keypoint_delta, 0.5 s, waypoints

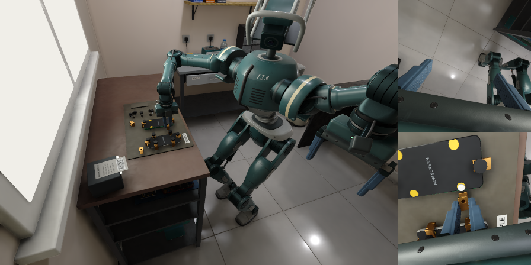R -144 608 823, 0 100 0, 93 0 38, 15. L 328 331 288, 0 100 0, -54 0 84, 110. Base. Camera 649, 2 62 78, 100 -4 0

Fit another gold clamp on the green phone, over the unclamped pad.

R497507505508500500497500496 B500500500
